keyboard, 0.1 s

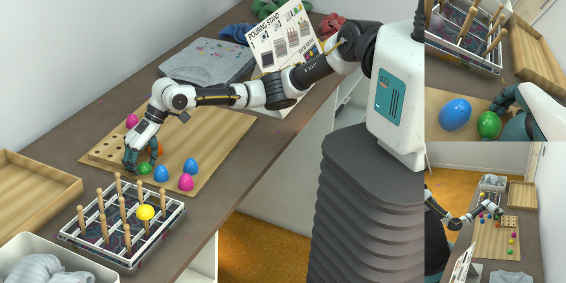R -191 1002 1372, 0 100 0, -76 0 -65, 42, tips 15 18 124, 24 75 125, 7 75 125, -10 40 66, -21 39 59. Base. Camera 1025, 0 56 83, 100 0 0

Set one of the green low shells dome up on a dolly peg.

> x8 thumb 0 1 0 index 0 -1 0 middle 0 -1 0
